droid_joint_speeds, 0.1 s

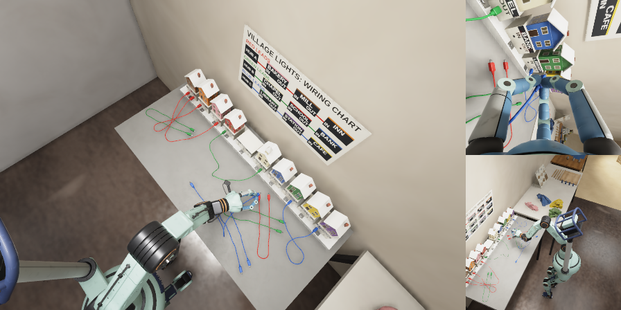R joints -6 34 116 34 -53 25, 642 -36 185, 89 -34 -31, 0 -68 74, 4, tips 0 -12 145, 3 2 142, -11 7 145. Torso joints 285. Base. Camera 388 -84 1247, 27 23 -93, 74 -67 5

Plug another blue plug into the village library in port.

[0.34, 0.43, -0.45, -0.50, 0.27, 0.03, 0.98, 0.000, 0.000, 0.000, 0.000, 0.000, 0.000, 0.000, 0.000, 0.000, 0.000, 0.000, 0.000, 0.00]
